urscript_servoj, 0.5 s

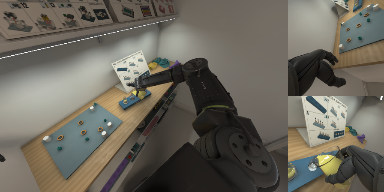R joints 96 50 -123 90 49 -57 116, 614 -340 972, 17 13 -98, 63 -77 1, 62, tips 13 4 105, 18 78 106, 4 79 105, -11 79 102, -24 75 92. L joints 42 54 -29 60 88 -68 -54, 573 448 962, 0 0 -100, -77 64 0, 50, tips 13 -8 105, 20 -71 105, 5 -71 105, -8 -34 56, -18 -33 50. Torso joints 808. Base. Head -35 44. Camera 122 -47 1483, 59 -42 -69, -57 -82 0
servoj([1.6836, 0.8714, -2.1488, 1.5650, 0.8605, -1.0036, 2.0270]) # right
rq_move(59) # right
set_thumb([0.013, 0.004, 0.105]) # right
set_index([0.018, 0.078, 0.106]) # right
set_middle([0.004, 0.079, 0.105]) # right
set_ring([-0.011, 0.079, 0.102]) # right
set_little([-0.024, 0.075, 0.092]) # right
servoj([0.7362, 0.9401, -0.5032, 1.0463, 1.5277, -1.1952, -0.9471]) # left
rq_move(95) # left
set_thumb([0.013, -0.008, 0.105]) # left
set_index([0.020, -0.071, 0.105]) # left
set_middle([0.005, -0.071, 0.105]) # left
set_ring([-0.008, -0.034, 0.056]) # left
set_little([-0.018, -0.033, 0.050]) # left
set_torso([0.808])
set_base([0.000, 0.000, 0.0000])
set_head([-0.6109, 0.7611])

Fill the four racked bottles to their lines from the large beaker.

servoj([1.6906, 0.8555, -2.1493, 1.5489, 0.8907, -1.0239, 1.9944]) # right
rq_move(106) # right
set_thumb([0.015, 0.045, 0.095]) # right
set_index([0.017, 0.056, 0.105]) # right
set_middle([0.003, 0.065, 0.104]) # right
set_ring([-0.010, 0.074, 0.102]) # right
set_little([-0.018, -0.033, 0.049]) # left
set_base([0.000, 0.000, -0.0001])
set_head([-0.6095, 0.7613])
